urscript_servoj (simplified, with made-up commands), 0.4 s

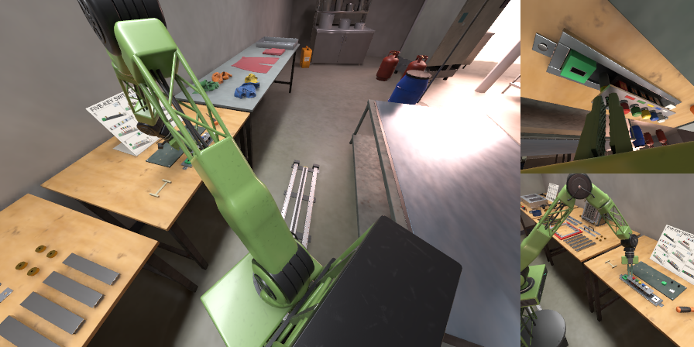R joints -3 40 108 -41 45 -45, 806 -78 53, -7 -47 -88, 99 -16 1, 8. Torso joints 556. Base. Camera -1 141 676, 50 -46 -74, -68 -74 0
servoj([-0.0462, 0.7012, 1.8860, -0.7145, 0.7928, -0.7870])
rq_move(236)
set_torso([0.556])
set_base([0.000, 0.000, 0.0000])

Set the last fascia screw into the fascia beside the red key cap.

servoj([-0.0480, 0.7056, 1.8887, -0.7257, 0.7917, -0.7742])
rq_move(255)
